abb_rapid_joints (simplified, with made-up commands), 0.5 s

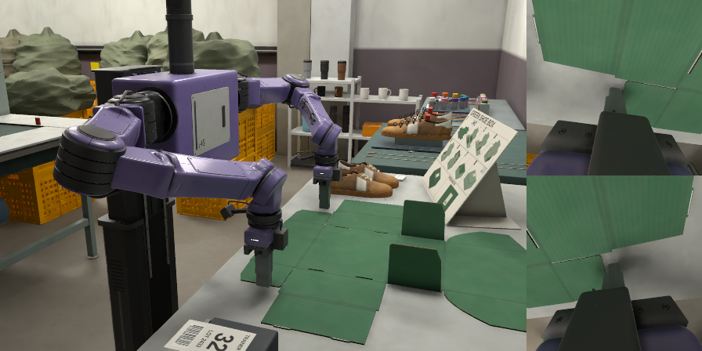R joints 91 71 69 132 -77 -89 88, 364 -241 24, -1 0 -100, 1 -100 0, 0. L joints 90 75 69 133 -78 -89 87, 359 256 22, 0 0 -100, 1 -100 0, 0. Torso joints 719. Base. Camera 700 -1085 508, -36 89 -28, 93 37 -1
T_ROB_R: MoveAbsJ [90.8,71.4,69.1,131.8,-76.8,-89.5,87.8], v10, fine, tool0;
T_ROB_R: g_MoveTo 0.0;
T_ROB_L: MoveAbsJ [90.2,75.2,69.1,133.0,-78.4,-89.2,86.8], v10, fine, tool0;
T_ROB_L: g_MoveTo 0.0;
Set_torso [719.3];
Set_base [0.0,0.0,0.0];

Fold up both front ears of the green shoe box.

T_ROB_R: MoveAbsJ [88.9,68.3,68.5,130.6,-79.6,-87.2,89.1], v40, fine, tool0;
T_ROB_L: MoveAbsJ [88.8,71.4,68.0,131.7,-81.0,-87.0,88.9], v40, fine, tool0;
